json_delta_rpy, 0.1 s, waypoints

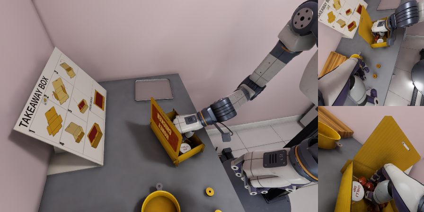R 527 -129 27, 37 -3 -93, 93 -8 37, 10, tips 16 29 124, 16 64 126, 7 44 63, -10 43 56, -22 42 51. L 402 119 192, -24 20 -95, -74 60 31, 32, tips 15 -15 108, 15 -79 109, 6 -44 74, -10 -40 66, -21 -39 59. Base. Camera 672 202 593, -17 -67 -72, -97 23 1

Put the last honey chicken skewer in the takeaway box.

{"right": {"position": {"x": -0.1, "y": 0.1, "z": -3.5}, "rotation": {"roll": 0.1, "pitch": 0.1, "yaw": -0.4}, "grip": 0.14, "thumb": {"thumb_x": -1.2, "thumb_y": -3.2, "thumb_z": 0.0}, "index": {"index_x": -0.4, "index_y": 3.4, "index_z": 0.1}, "middle": {"middle_x": 0.0, "middle_y": 0.1, "middle_z": 0.0}, "ring": {"ring_x": -0.1, "ring_y": 0.2, "ring_z": -0.2}, "little": {"little_x": 0.7, "little_y": -0.9, "little_z": -0.3}}, "left": {"rotation": {"roll": 0.2, "pitch": 0.1, "yaw": -0.2}, "grip": 0.34, "thumb": {"thumb_x": 0.0, "thumb_y": 0.1, "thumb_z": 0.0}, "index": {"index_x": -0.3, "index_y": -0.6, "index_z": -0.2}, "middle": {"middle_x": 0.0, "middle_y": 0.0, "middle_z": 0.3}, "ring": {"ring_x": 0.0, "ring_y": 0.1, "ring_z": 0.3}, "little": {"little_x": -0.1, "little_y": -0.1, "little_z": -0.7}}, "base": {"forward": 0.0, "left": 0.1, "turn_left": 0.0}}
